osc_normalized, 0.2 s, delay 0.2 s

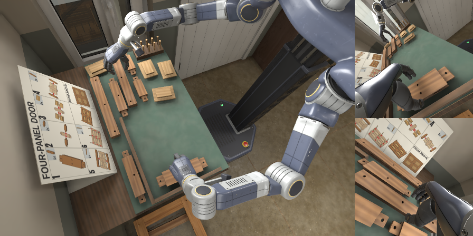R 618 -336 74, 0 0 -100, 100 0 0, 47, tips 15 16 124, 21 78 126, 4 79 126, -13 79 122, -28 80 109. L 542 202 66, 0 0 -100, 4 100 0, 65, tips 15 -7 124, 24 -87 126, 6 -87 125, -10 -40 66, -22 -39 60. Base. Camera 662 259 825, -23 -32 -92, -90 42 8

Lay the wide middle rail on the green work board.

[0.000, 0.000, 0.000, 0.000, 0.000, 0.000, 0.02, 0.000, 0.000, 0.000, 0.000, 0.000, 0.000, 0.000, 0.000, 0.000, 0.000, 0.000, 0.000, 0.000, 0.000, 0.000, 0.005, -0.005, -0.064, 0.000, 0.000, 0.000, -0.35, 0.000, 0.000, 0.000, 0.000, 0.000, 0.000, 0.000, 0.000, 0.000, 0.000, 0.000, 0.000, 0.000, 0.000, 0.000, 0.000, 0.000, 0.000]
